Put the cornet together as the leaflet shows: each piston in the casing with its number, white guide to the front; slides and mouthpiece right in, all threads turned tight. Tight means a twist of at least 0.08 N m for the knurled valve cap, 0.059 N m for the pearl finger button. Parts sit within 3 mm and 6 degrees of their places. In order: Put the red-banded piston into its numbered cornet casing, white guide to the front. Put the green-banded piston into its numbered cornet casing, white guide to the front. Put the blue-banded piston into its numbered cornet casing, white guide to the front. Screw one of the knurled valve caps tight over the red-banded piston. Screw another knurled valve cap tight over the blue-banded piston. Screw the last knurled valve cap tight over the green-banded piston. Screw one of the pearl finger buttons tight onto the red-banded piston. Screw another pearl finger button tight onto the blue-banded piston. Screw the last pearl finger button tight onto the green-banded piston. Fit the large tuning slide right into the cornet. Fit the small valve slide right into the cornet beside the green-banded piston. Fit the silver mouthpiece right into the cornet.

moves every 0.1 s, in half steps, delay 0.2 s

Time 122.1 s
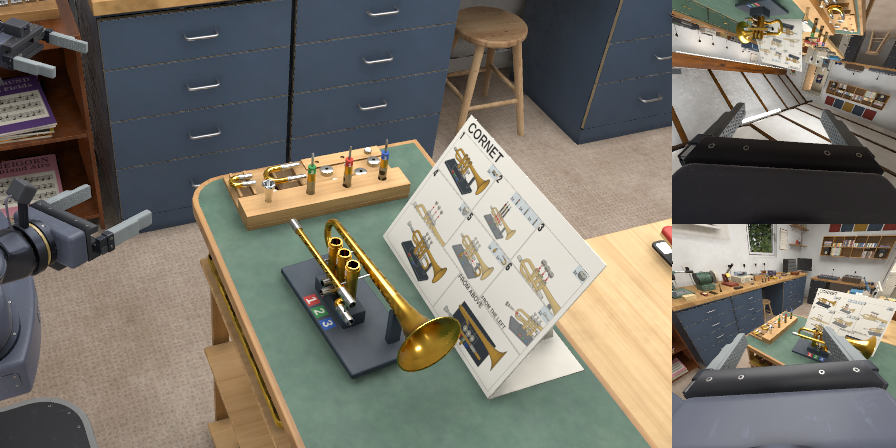C540 R434694483556515581583487445110e334652458 L390705594597508476523512596110e308645560

hold
R500494500 L500494500e500494500
R500480500e500480500 L500480500e500480500
R500464500e500466500 L500464500e500466500
R500454500e498460501 L500454500e498458497
R500452500e498460501 L500452500e498460494
R500456500e500458500 L500456500e499458498
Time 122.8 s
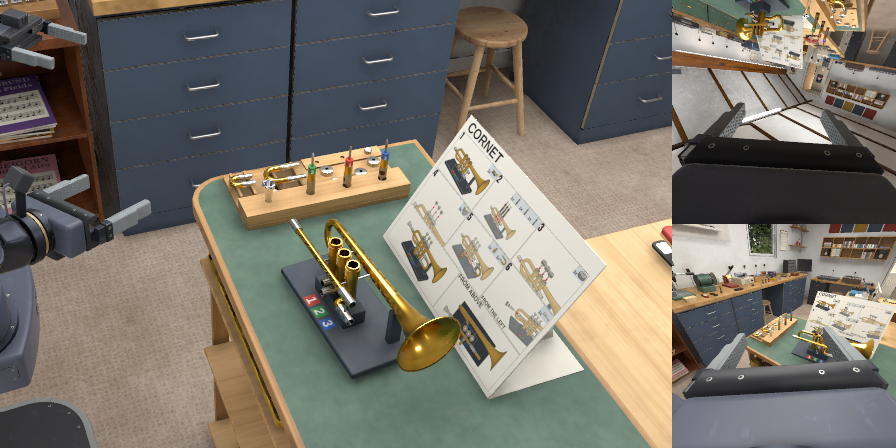C540 R434688483556515581583487445110e334649458 L390699594597508476523512596110e308641559

R502472499e505460497 L500470500e504460510
R502488499e505478497 Le504478510
R500498500
hold
hold
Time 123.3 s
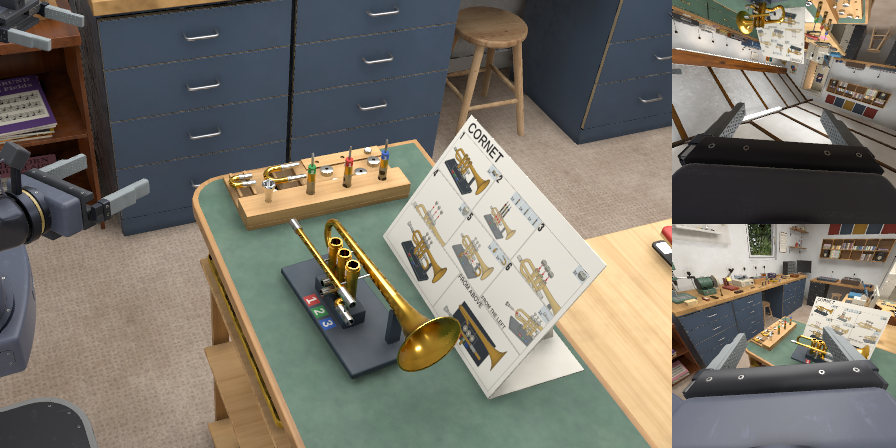C540 R435681483556515581583487445110e335639458 L390692594597508476523512596110e308631560

hold
B501500499
B505499491
B512496478
L504500500 B520494463
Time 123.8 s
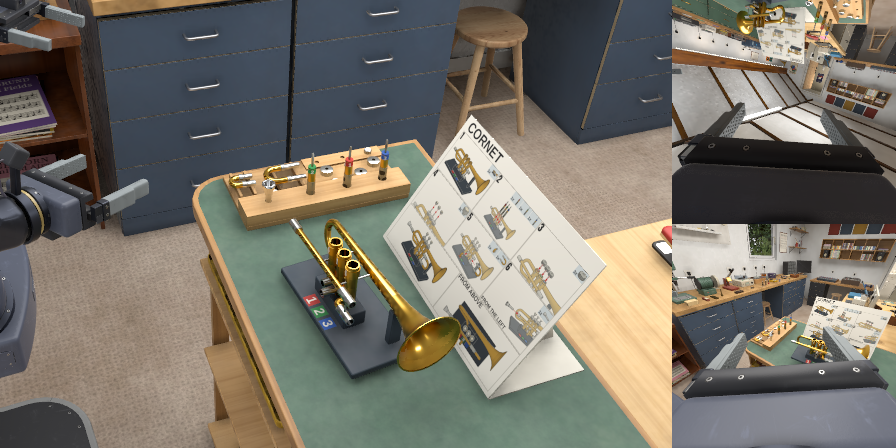C540 R434681483557515581582487445110e334639458 L390691594597508475524512596110e308631560

B527492450
B532490441
B535488434
B538487429
B539487428
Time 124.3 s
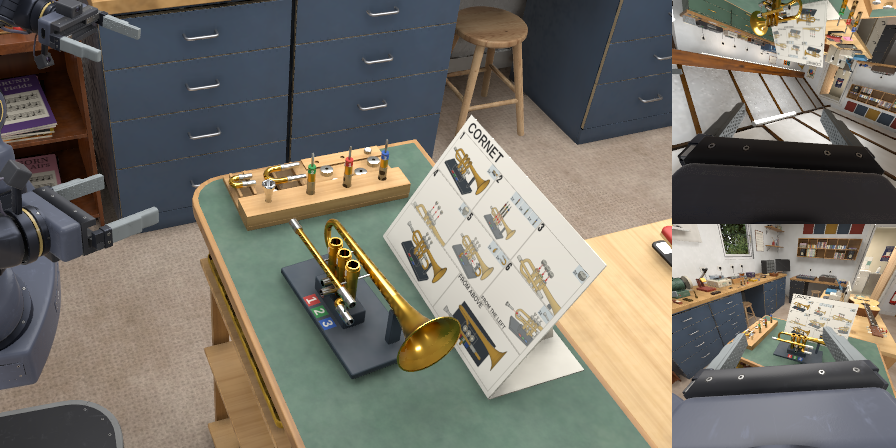C540 R443680468570515570572487431110e339639461 L418691586591508459540512591110e329631565

B537487430
B534488435
B529491445
B523493457
B517495470
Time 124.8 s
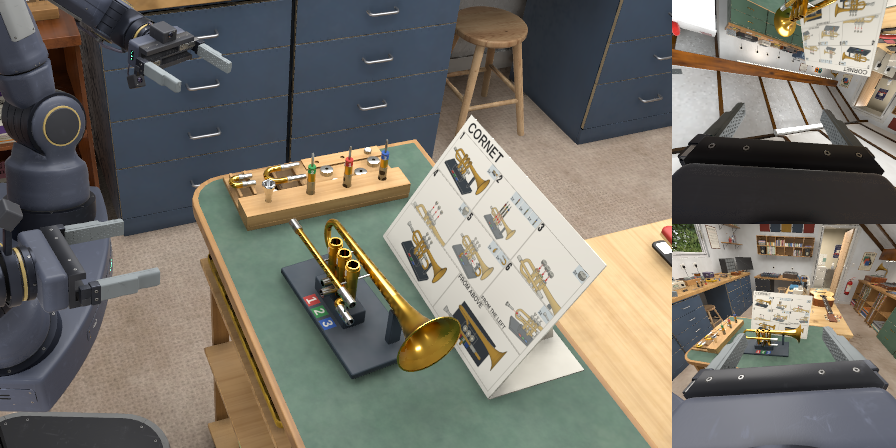C540 R450681443585515550552487415110e348639463 L457692563577508437562512577110e366631567

B509498485
hold
hold
hold
hold
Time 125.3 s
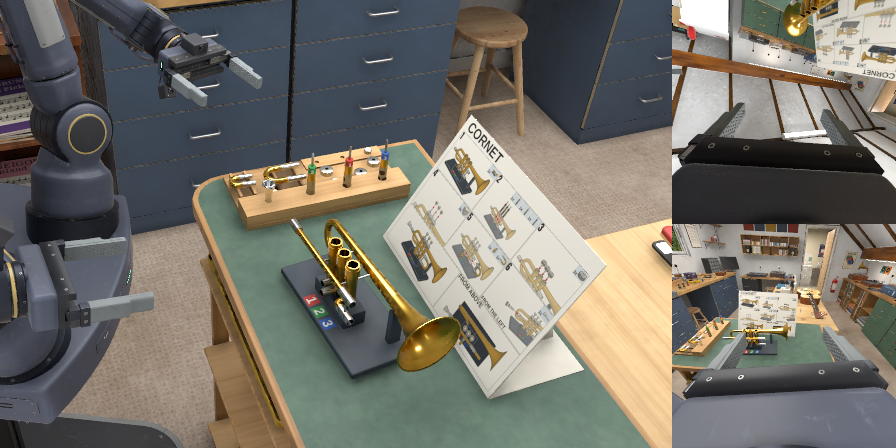C540 R451681436589515543545487412110e352639464 L467691555572508431568512572110e379631565

L503502501502500499495
L511506507511502498500
L524514516525502494482
L543522527543506489500
L558528536558510487488
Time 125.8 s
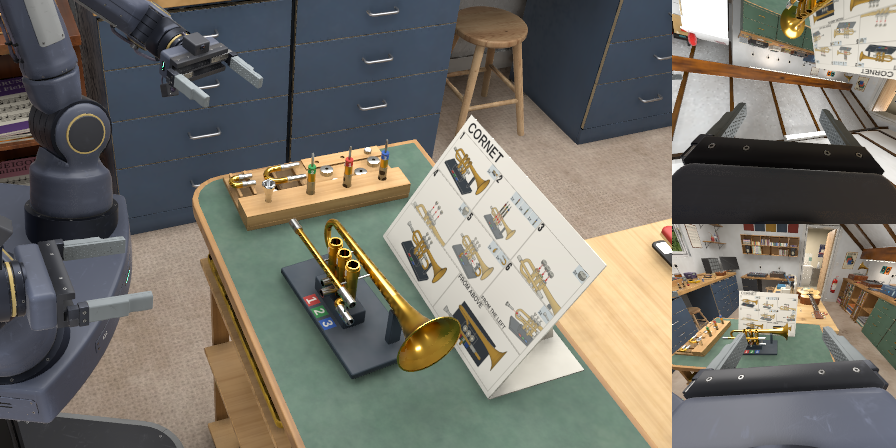C540 R451681436589515543545487412110e352639464 L469693557572511431569507572099e380631566

L563528540567516486500
L562526541570520487489
L556524540567524486500
L554524541567528486489
L553524540566532489500
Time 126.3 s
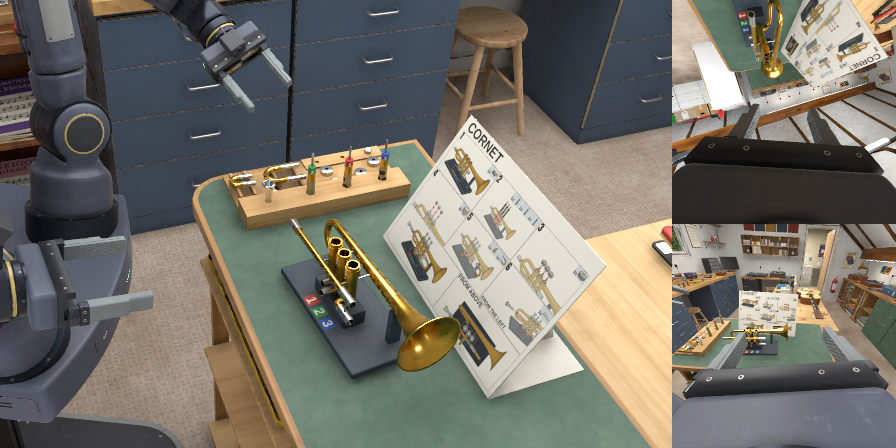C540 R451681436589515543545487412110e352639464 L484700567565542436576460551069e387631574

L552524538566536492490
L552524538562540494500
L551524539561544495489
L549528540557546497500
L545528538554548499500
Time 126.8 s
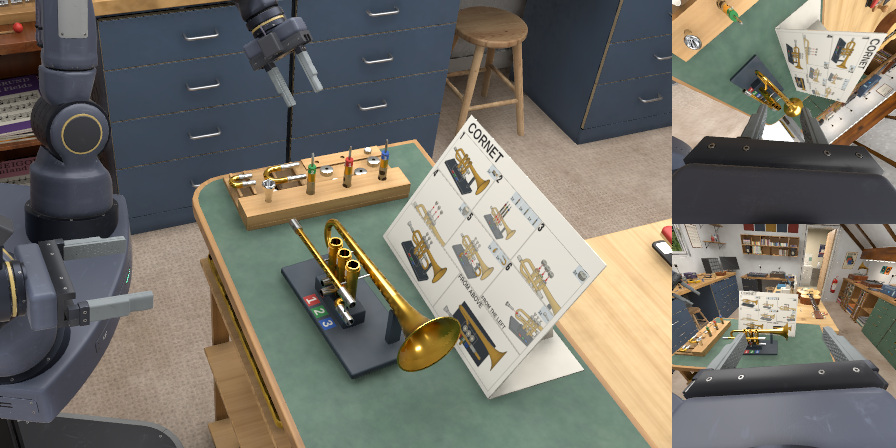C540 R451681436589515543545487412110e352639464 L499707578550572451579439490041e400633583

L545532538552554503500
L545534538548554505489
L545540538548556505500
L542544537547558503500
L537552533543558508500
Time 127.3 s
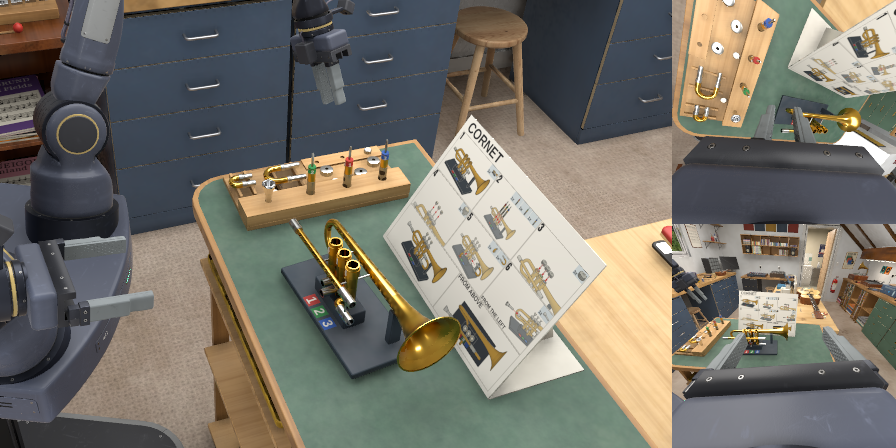C540 R451681437589515543545487412110e352639464 L512716589529592472558461429026e419640591

L531560530538558516500
L519572523532558525500
L508576516524552527500
L503564508513530518500
L498548501
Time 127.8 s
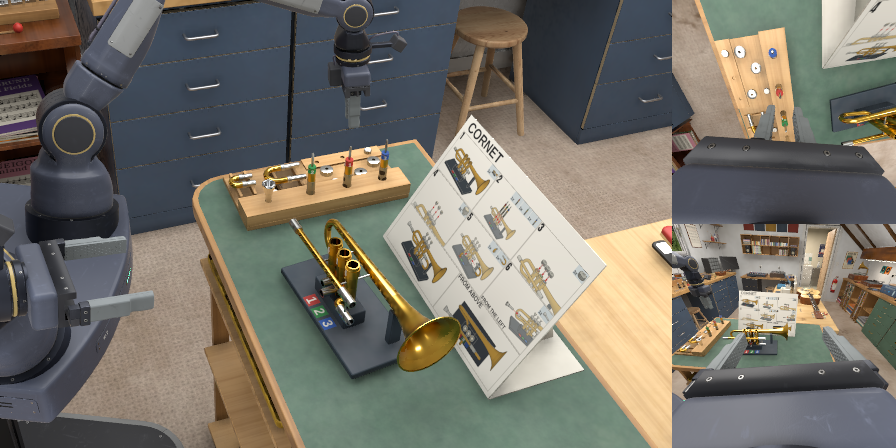C540 R451681437589515543545487412110e352639464 L521733597505600496511496401026e440651593

L496524500
hold
hold
hold
hold
L498498497
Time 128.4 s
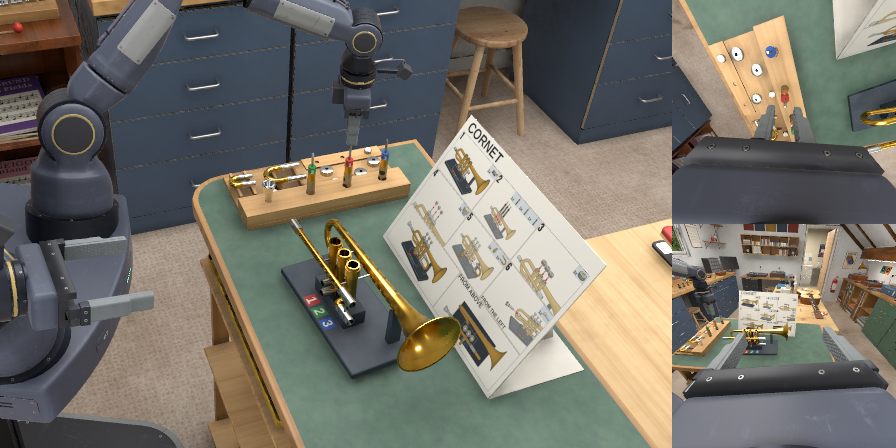C540 R451681436589515543545487412110e352639464 L521742598500600500503500400026e447656593

L498496497
L496496498
hold
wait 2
L499510498
L499522498e505510508
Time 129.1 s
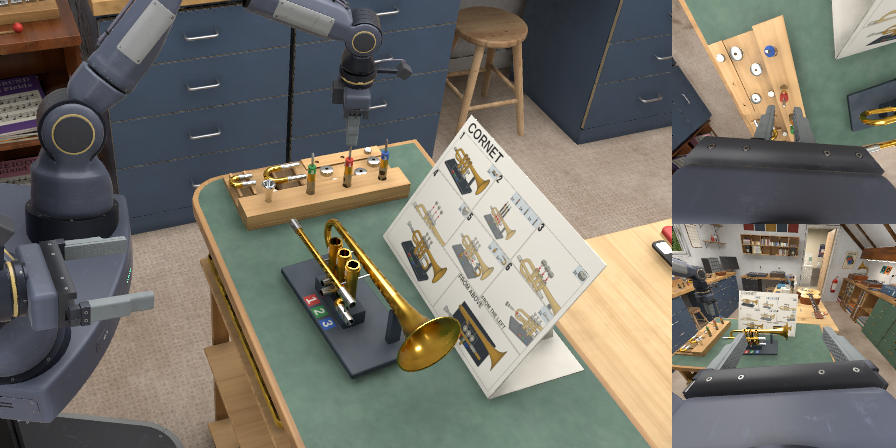C540 R451681437589515543545487412110e352639464 L520741598500600500503500400026e447656592

L497532499
L498534501
L497528499
L497522499
L497514499
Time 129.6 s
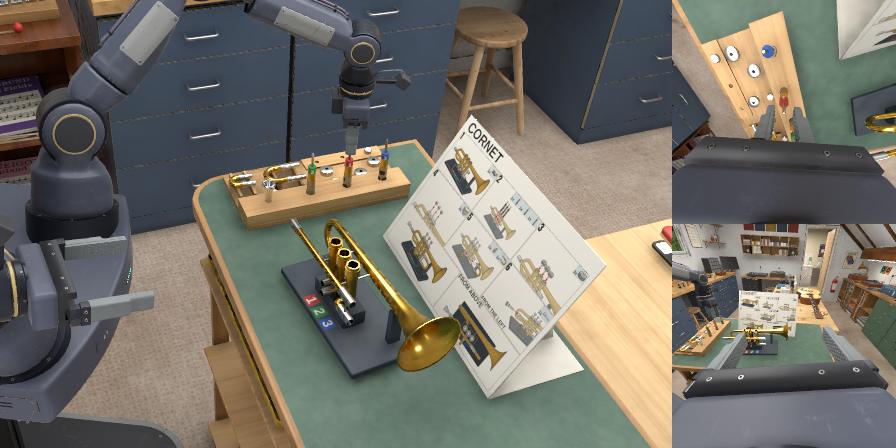C540 R451681437589515543545487412110e352639464 L521748598500600500503500400026e449658594

L499508498
hold
L497500499
L497498499502500499475
hold
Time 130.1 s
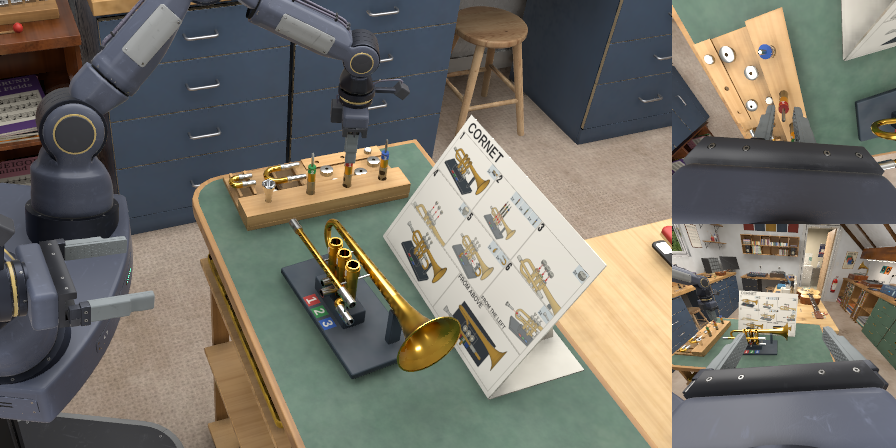C540 R451681437589515543545487412110e352639464 L521752597500600500503500400026e450660594

L497498499500500500500
hold
hold
hold
hold
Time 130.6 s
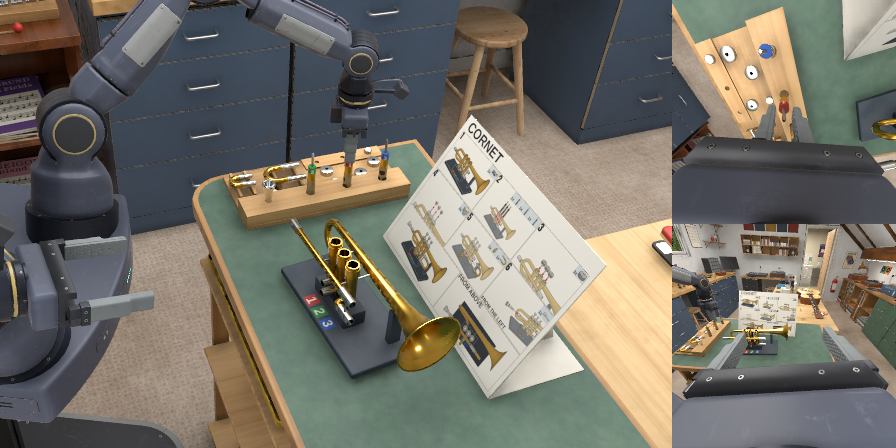C540 R451681437589515543545487412110e352639464 L520752598500600500503500400016e450659594

hold
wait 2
L499466498
L499432498
L499412491501492494500
L499408479503482486500
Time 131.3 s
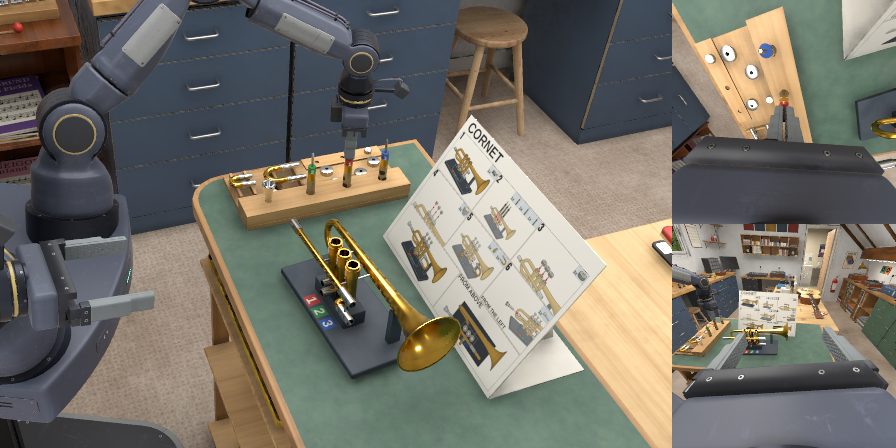C540 R451681437589515543545487412110e352639464 L521750598500600500503500400004e449658594

L501406452505472471500
L502408428504464457500
L497416405496460460500
L494428393488458470500
L491442385480456484500
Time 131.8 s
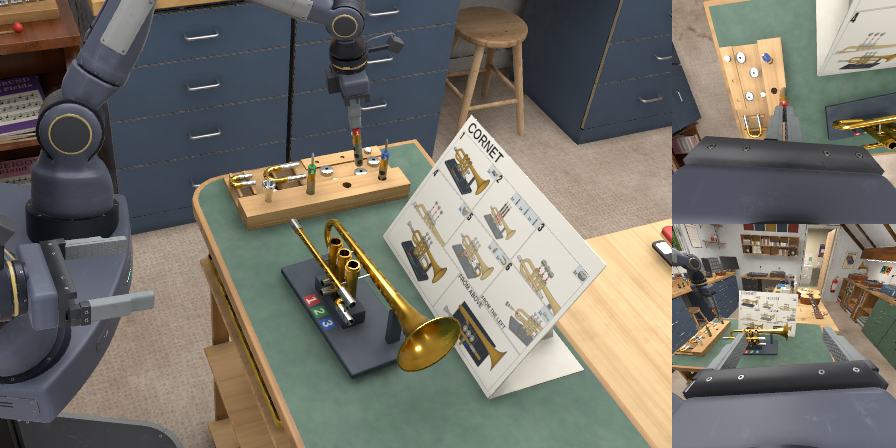C540 R451681437589515543545487412110e352639464 L521725588520598505523501403004e435644587

L489452382475454494500
L487462378475456502500
L484468373478456509500
L480480375483456525500e552512458
L477492377490458540500e576524445
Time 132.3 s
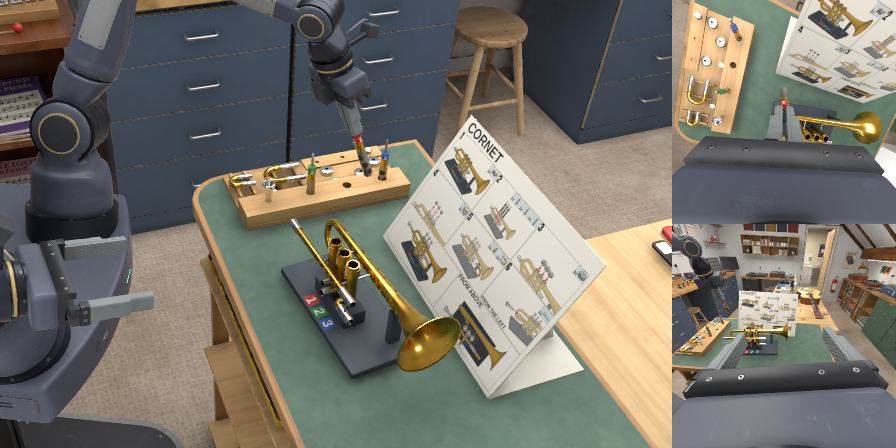C540 R451681436589515543545487412110e352639464 L519710557532595501559481422004e427638579

L477514389495462541500
L480532409500468533500
L488540451502482518500
L494538483500492504500
L496524500
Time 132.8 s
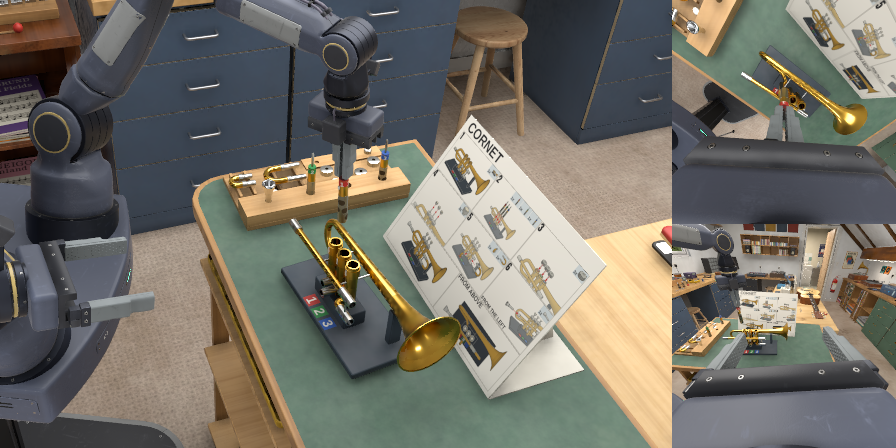C540 R451681436589515543545487412110e352639464 L514711526502600500587498451004e445643564

hold
hold
hold
hold
hold
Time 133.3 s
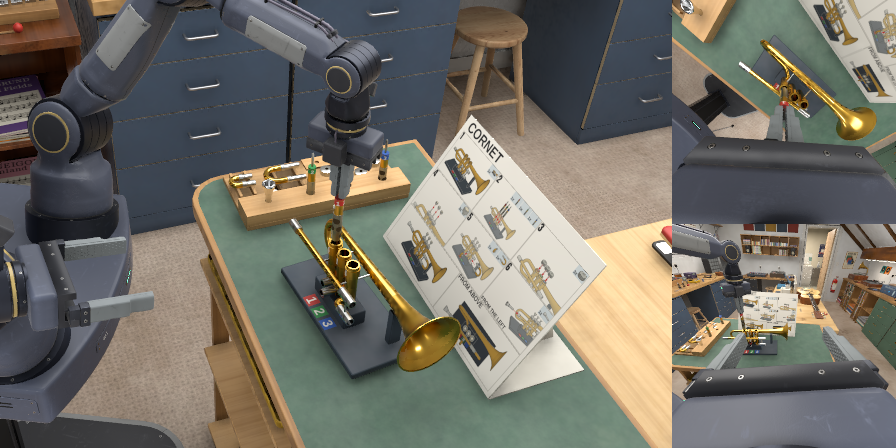C540 R451681436589515543545487412110e352639464 L514717524500600500589500454004e447645562

L499498503
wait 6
L497502499
L497504499
L497506499
L497506499
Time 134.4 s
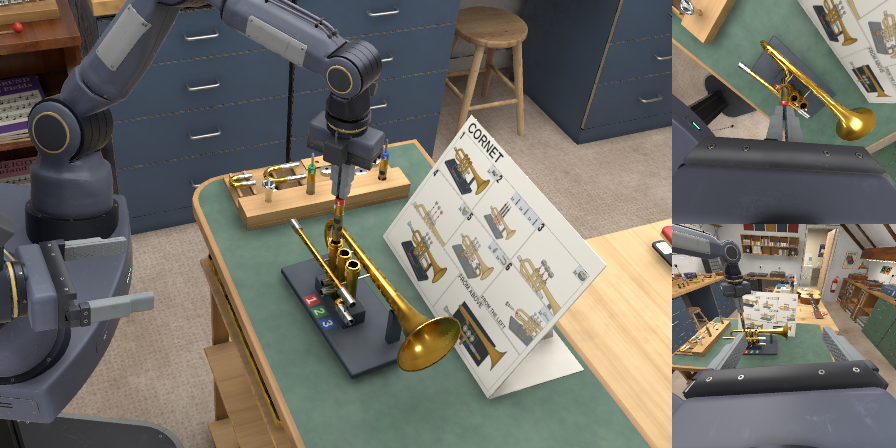C540 R451681436589515543545487412110e352639464 L514717524500600500589500454004e447645563

L498508501
L498508501
L498506501
L498504501
L498502501
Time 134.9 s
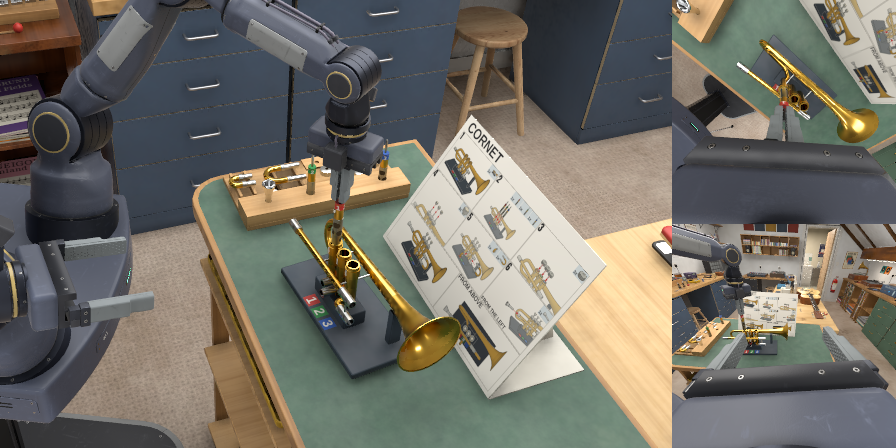C540 R451681436589515543545487412110e352639464 L514719524500600500589500454004e448645562

hold
hold
L497524499
L497552499500502500500
L498562501
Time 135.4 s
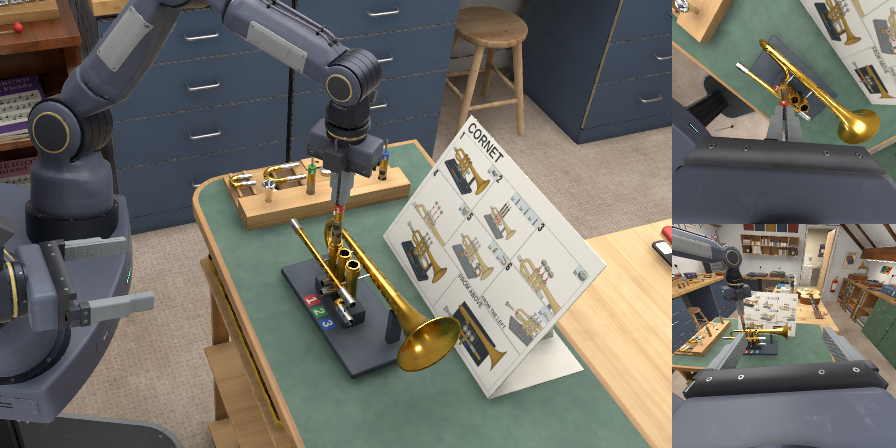C540 R451681436589515543545487412110e352639464 L514720524500600500589500454004e448645562

L498558501
L497554502
L498546501
L498536501
L498526501
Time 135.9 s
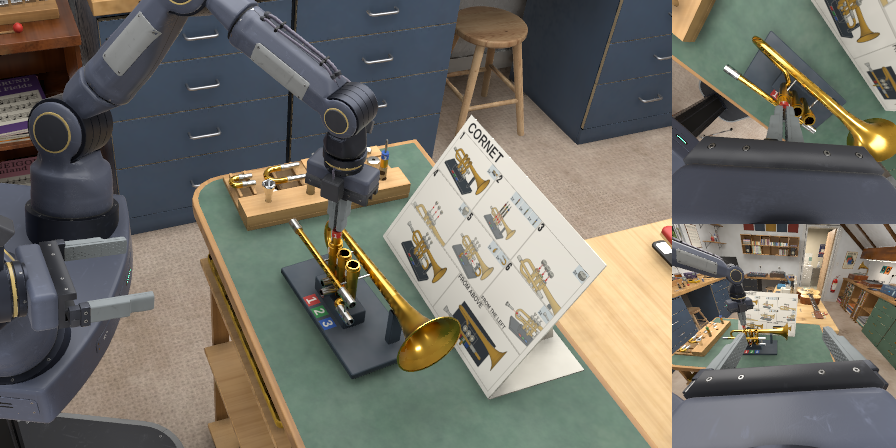C540 R451681436589515543545487412110e352639464 L514736524500600500588500453004e452648562

hold
L497502499
hold
hold
L498498501500502500518
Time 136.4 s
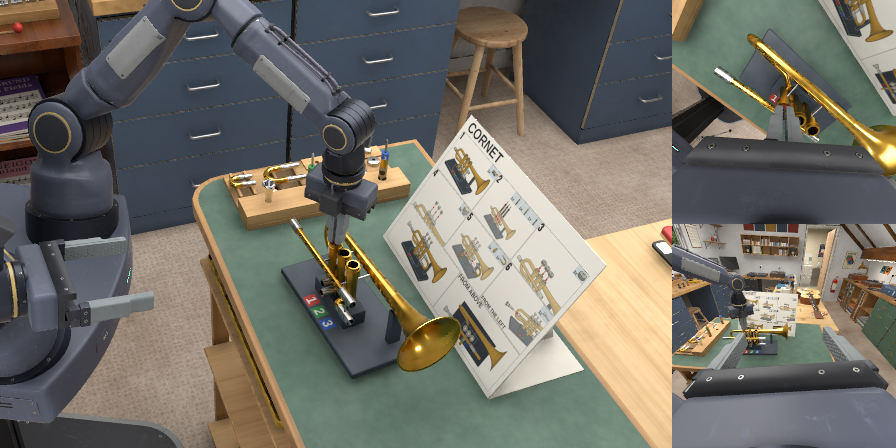C540 R451681436589515543545487412110e352639464 L514742524500600500588500453004e454650561

hold
hold
hold
hold
hold
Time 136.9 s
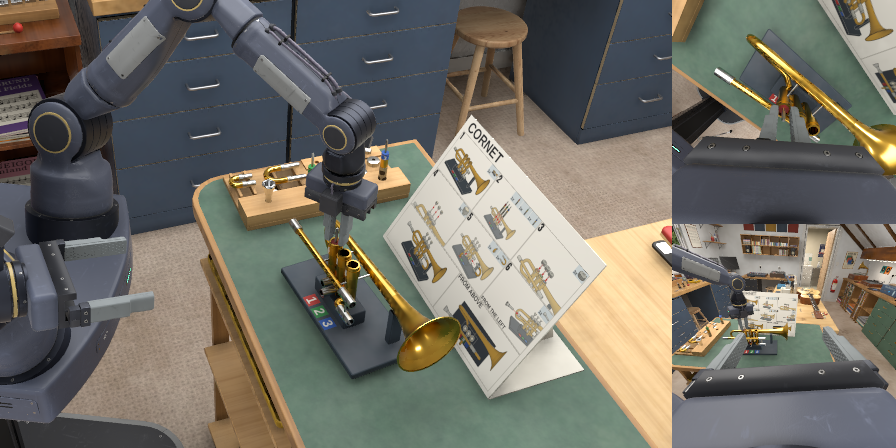C540 R451681436589515543545487412110e352639464 L514742524500600500588500452022e454650561

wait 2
L497468499
L498438504499504498500
L496428519499524491500e465476531
L494438539499546484500
L495456555501558476500
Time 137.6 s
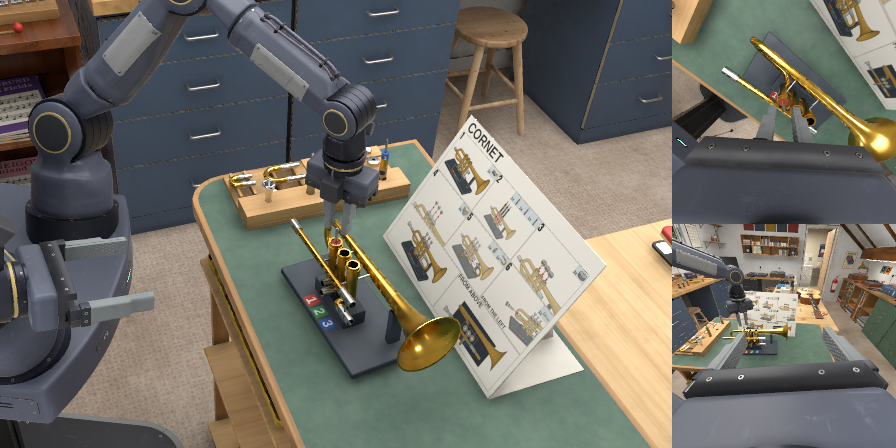C540 R451681436589515543545487412110e352639464 L514734524501600500586499449022e451648562

L496474561504562469500
L495482563509562469500
L493486564513562473500
L492490566519566481500
L489494566524566490500
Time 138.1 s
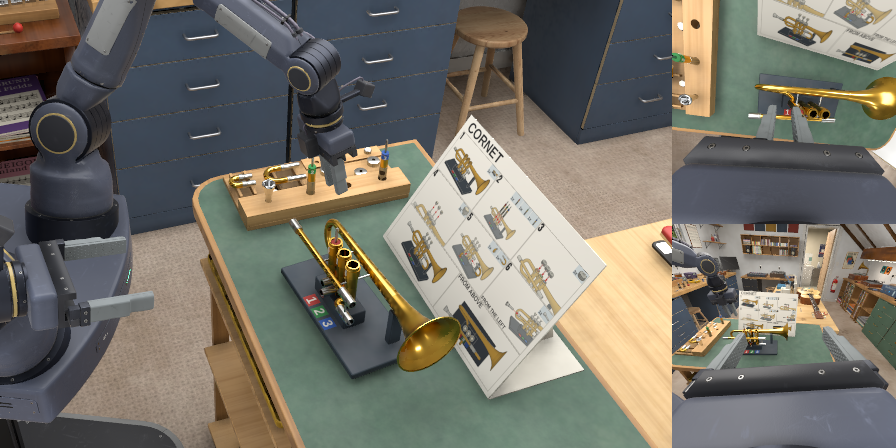C540 R451681436589515543545487412110e352639464 L513724540526597497544486411022e436640576

L488498567528568496500
L488498564528566499500
L488500564527566502500
L487502565527566502500
L486506568527568505500
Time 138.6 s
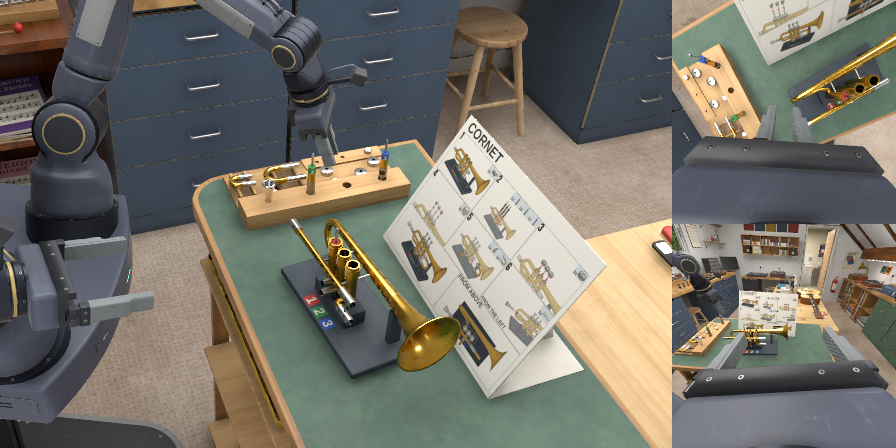C540 R451681436589515543545487412110e352639464 L510724558531595501482507402022e425638583

L487508565527568509504
L486512563522566517500
L483514563516564525500
L480520562510564531500
L479526561504564533500
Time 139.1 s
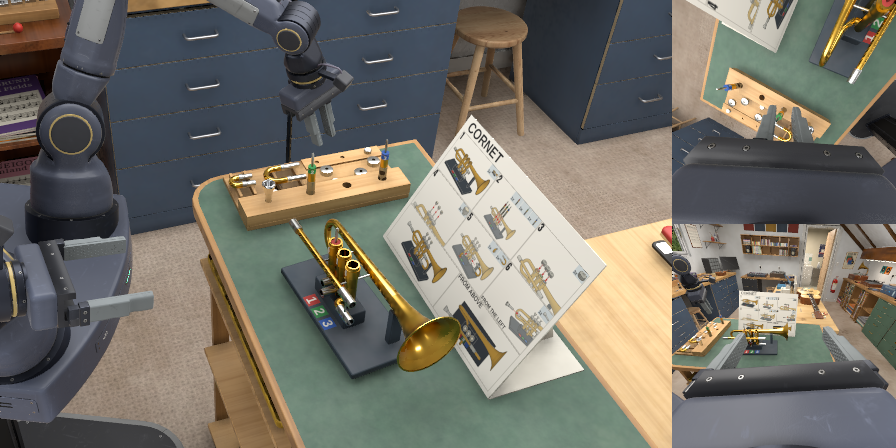C540 R451681436589515543545487412110e352639464 L506726576523597504426520435022e421639588

L483542551501560528500e536532534
L488554541500554519500
L492552524499534510500
L495542508
L497522499500502500500
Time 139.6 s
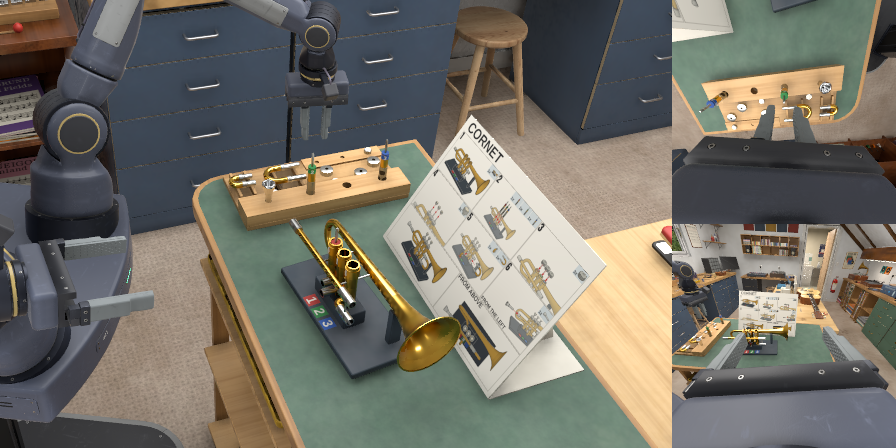C540 R451681437589515543545487412110e352639464 L502737590500600500401500485026e430646596

hold
L499498498
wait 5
L499498498
hold
hold
hold
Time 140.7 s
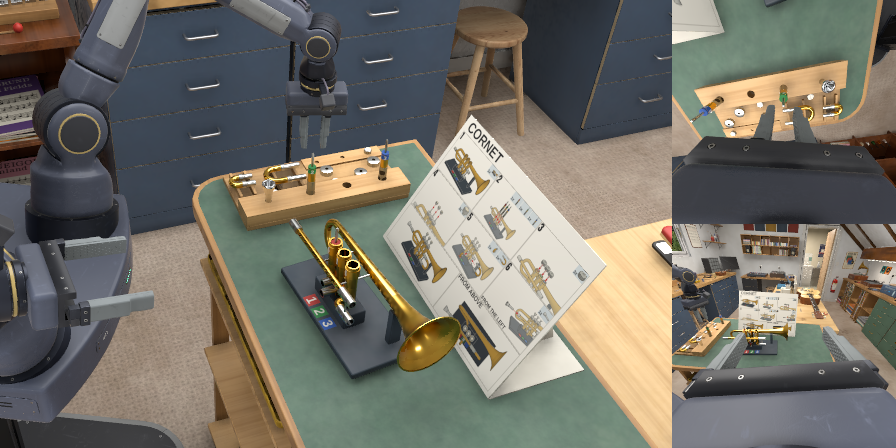C540 R451681437589515543545487412110e352639464 L502741590500600500401500487026e432648597

L499512498
L499524498
L497532499
L498532501
L499530498
L497524499
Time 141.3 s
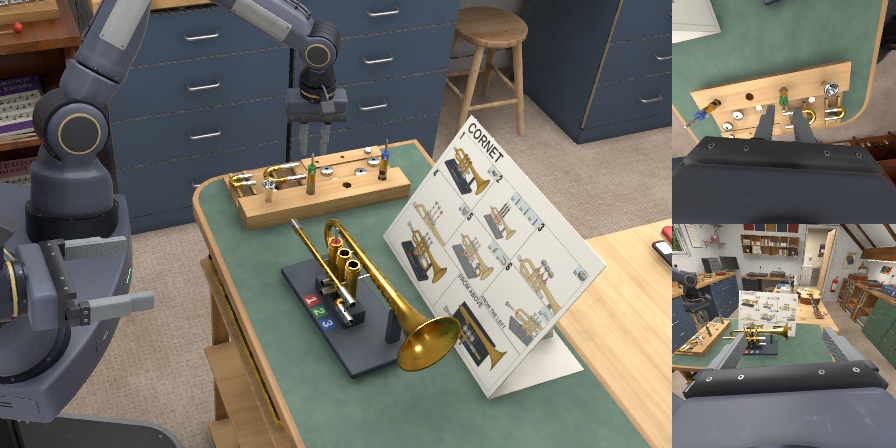C540 R451681437589515543545487412110e352639464 L502746590500600500401500487026e434650598

L497514499
L499508498
hold
hold
L498498501502500499474
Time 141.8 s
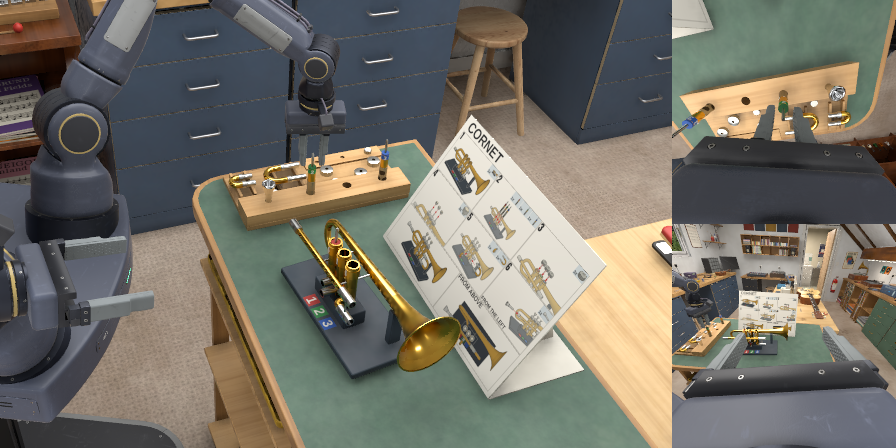C540 R451681437589515543545487412110e352639464 L502752590500600500401500487026e436652598

hold
hold
hold
hold
hold
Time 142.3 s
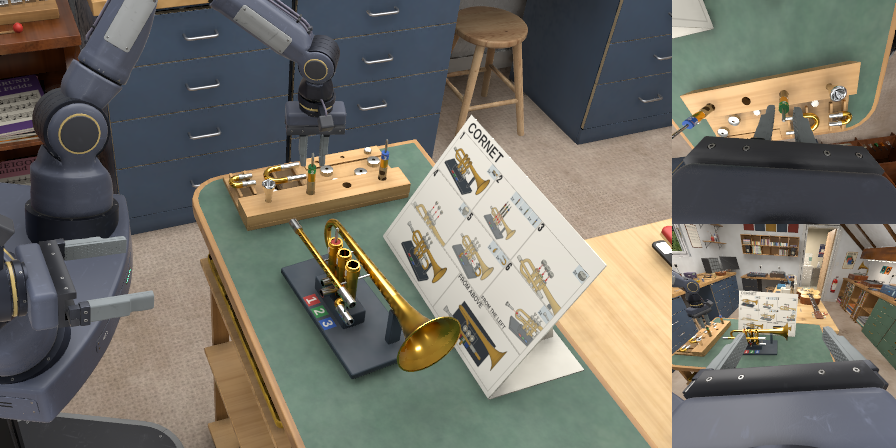C540 R451681437589515543545487412110e352639464 L502752590500600500401500487022e436652598

hold
hold
L499466498
L498432497499496498500
L501412490500480496500
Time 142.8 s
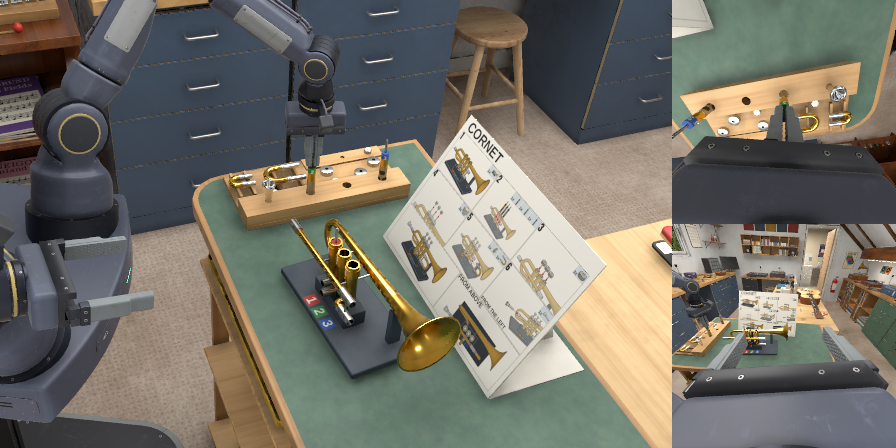C540 R451681437589515543545487412110e352639464 L502752590500600500401500487004e436652598

L503410482501460490500
L510416468502444480500
L515428453501436471500
L517442444494434468500
L518448439488432470500
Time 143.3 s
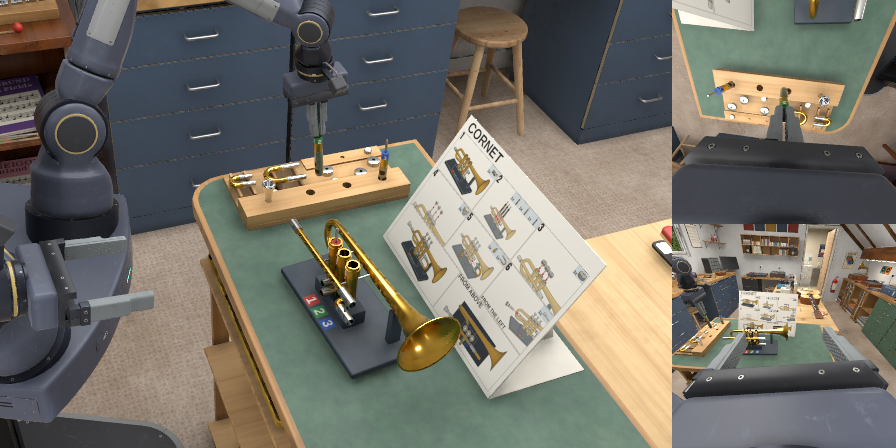C540 R451681437589515543545487412110e352639464 L504729585511599503412511455004e426643592

L517454433482430476500
L516458428478430483500
L515466429473430491500
L515468427469428496500
L515472427470428498500
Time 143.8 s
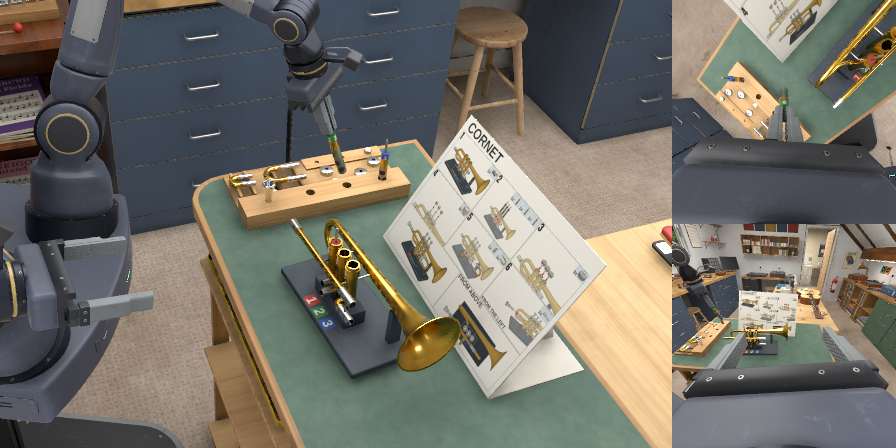C540 R451681436589515543545487412110e352639464 L509716567531595504461516409004e419637586

L514474425468428499500
L513476423469428500500
L513478423472428504500
L512484422474430512500
L509488421478430521500e562518463
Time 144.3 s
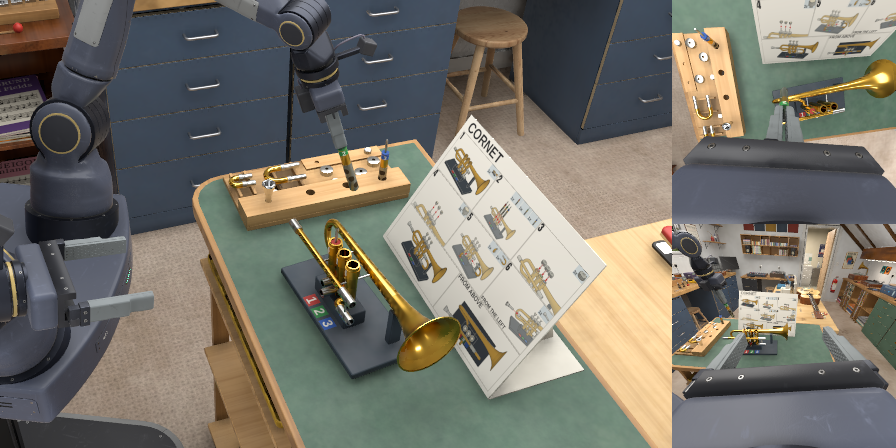C540 R451681436589515543545487412110e352639464 L514709546531595498528489405004e425637581

L509494421485430528500
L507502422491432531500
L506516420496432531500
L506530430501438523500
L503540456501458513500
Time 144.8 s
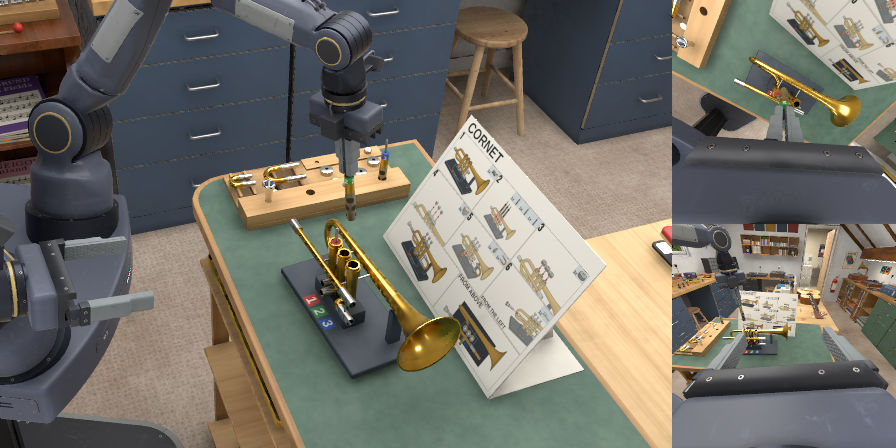C540 R451681436589515543545487412110e352639464 L517708525509600498583491444004e442642568

L500540486500480504500
L497524502
L498508504500498500500
hold
hold
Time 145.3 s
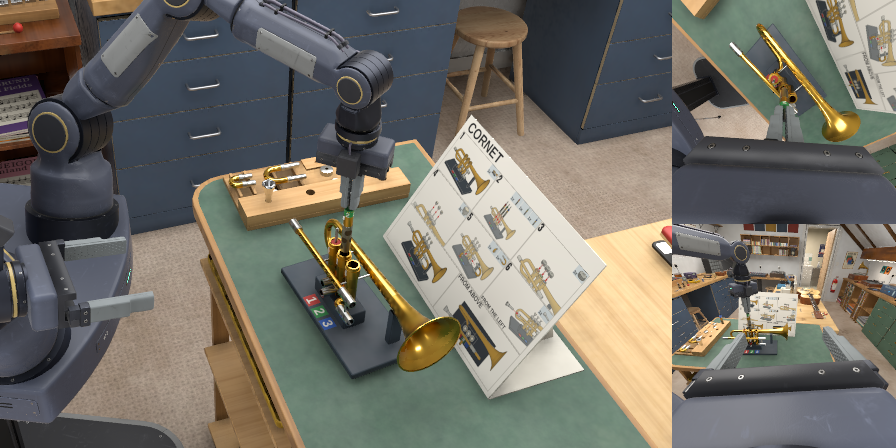C540 R451681436589515543545487412110e352639464 L518717517500600500595500469004e452648558

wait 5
L497498502
hold
hold
hold
L497500499
L497502499
L496506500
L497506502
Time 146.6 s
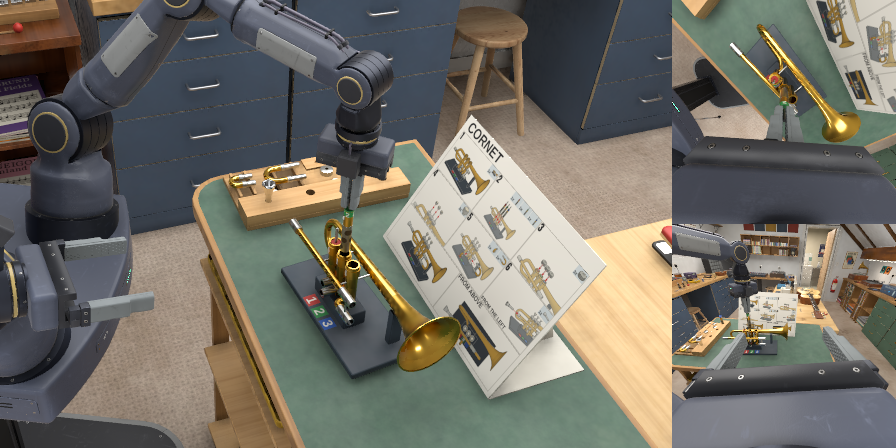C540 R451681436589515543545487412110e352639464 L518717517500600500595500469004e452648558

L498506501
L498506501
L498506501
L498504501
hold
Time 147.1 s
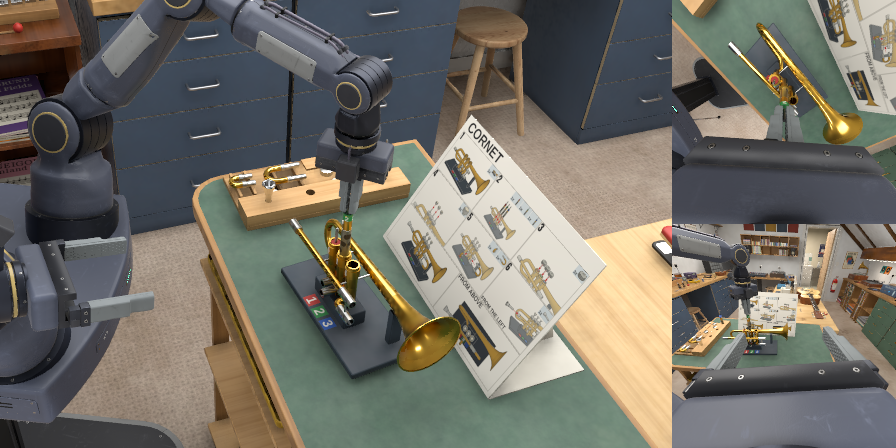C540 R451681436589515543545487412110e352639464 L518719517500600500595500469004e452648558

L497500502
hold
hold
L498524501500498500500
L498552501
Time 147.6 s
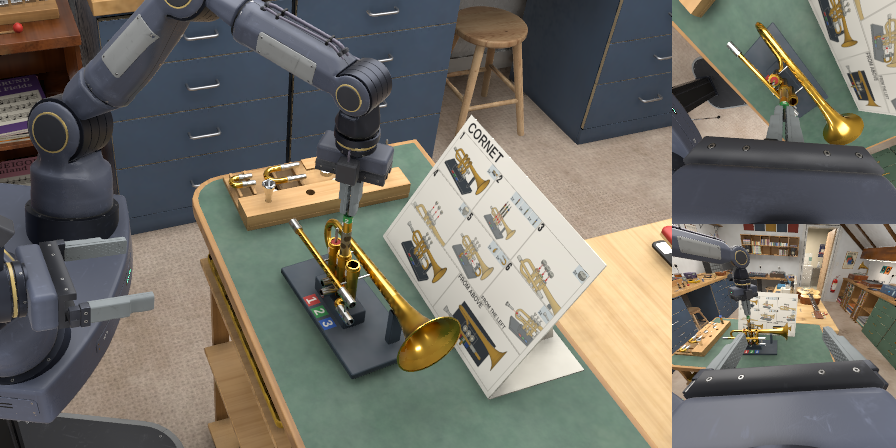C540 R451681436589515543545487412110e352639464 L518720517500600500595500469004e452648558

L497562502
L497562502
L497552502502498499500
L497546502
L498536501
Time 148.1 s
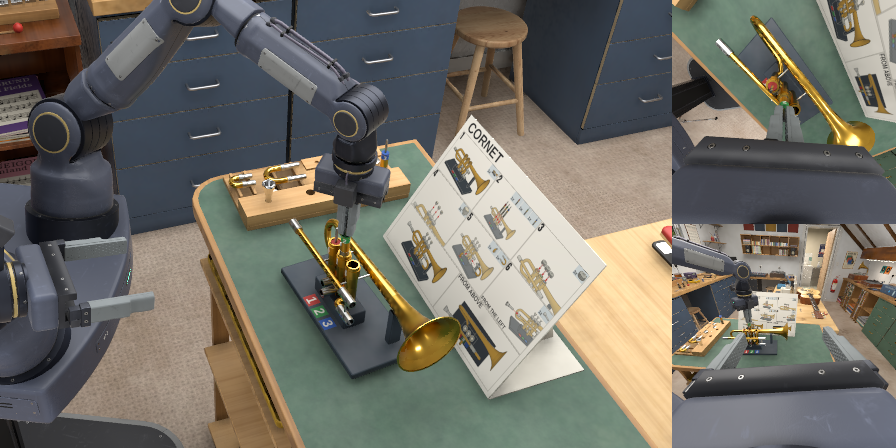C540 R451681436589515543545487412110e352639464 L518733517500600500595500470004e455651558

L498526501
L497512502
hold
hold
L498498501500500500518
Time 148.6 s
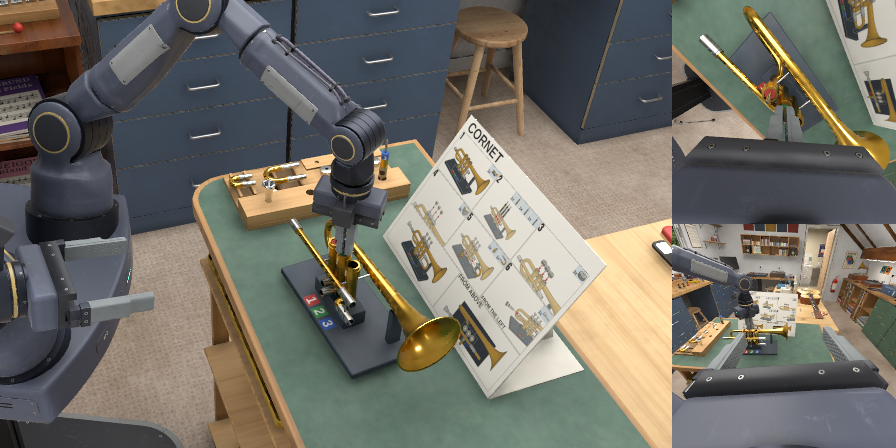C540 R451681436589515543545487412110e352639464 L517742517500600500596500471004e457653557

hold
hold
hold
hold
hold
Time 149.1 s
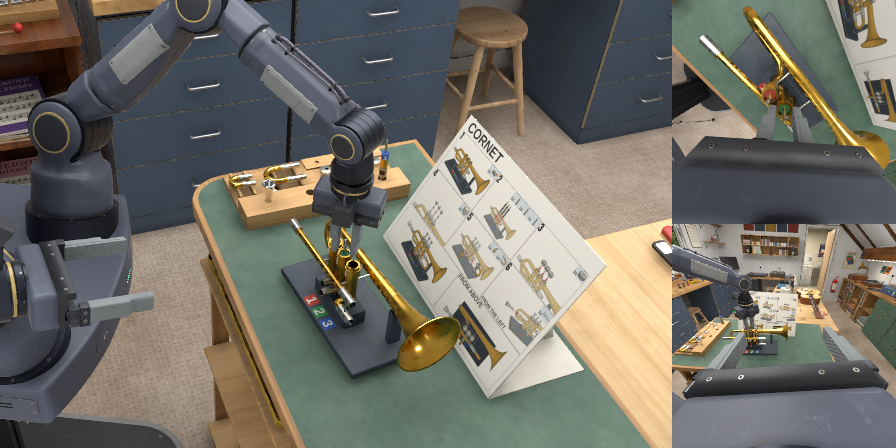C540 R451681436589515543545487412110e352639464 L517742517500600500596500471022e457653557

L498468501e494494509
L498436504499504498500
L502414515498518494500
L508410531499534487500
L518418559498546475500
L528432582502552466500
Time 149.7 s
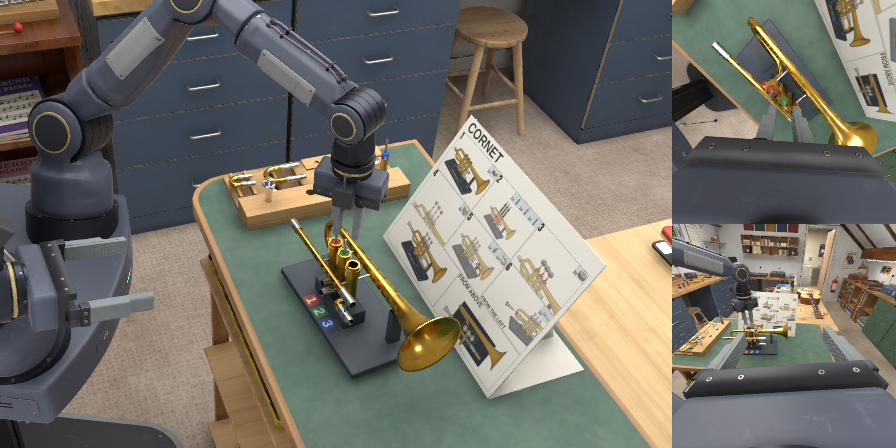C540 R451681436589515543545487412110e352639464 L518730518502600499594498465022e454649560

L532446600510558463500
L532462607516560466500
L530476611522562479500
L528484615530564491500
L530492618533566496500
